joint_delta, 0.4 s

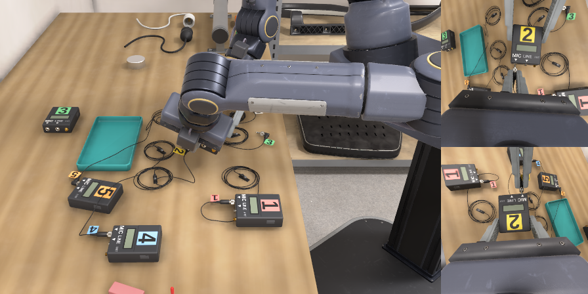R joints 4 39 -14 128 -23 -30 140, 477 -226 84, 65 17 -74, 58 -74 33, 64. L joints -4 94 68 44 120 -72 -104, 561 -183 97, -19 -52 -83, -57 75 -34, 7. Torso joints 564. Camera 943 403 586, -50 -64 -58, -79 61 0

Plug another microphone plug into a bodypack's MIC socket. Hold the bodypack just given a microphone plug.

R488506503488513507499490 L501500500518500507513493
